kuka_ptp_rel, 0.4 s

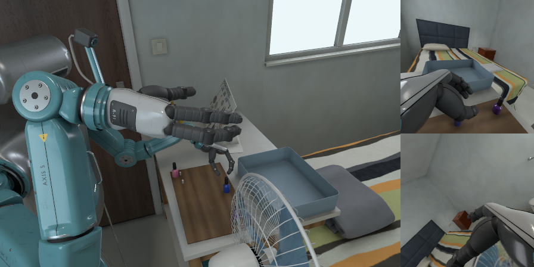R joints 85 39 -14 121 31 -108 116, 520 -299 641, 86 48 -18, 48 -87 -6, 96, tips 15 -12 123, 21 106 124, 4 106 125. L joints 27 13 3 92 44 -65 25, 588 197 130, 14 -72 -68, -98 -20 1, 28, tips 15 -25 124, 24 -68 126, 6 -68 126. Torso joints 319. Base. Camera 507 -663 805, 0 87 -50, 100 -3 -5

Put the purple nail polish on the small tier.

L: PTP_REL {A1 3.62, A2 0.87, A3 -10.48, A4 -8.02, A5 4.12, A6 11.02, A7 3.46}
L: GRIP(28.4)
